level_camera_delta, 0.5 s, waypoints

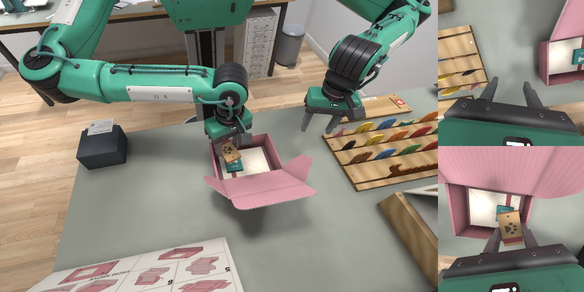R 15 471 342, -2 100 -1, -87 -2 -49, 44. L 266 441 385, 0 100 -1, -99 0 16, 57. Base. Camera 579, -1 80 59, 100 2 0

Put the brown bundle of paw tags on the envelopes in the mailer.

R590510508499536500495 L500500500500499500500 B500500500
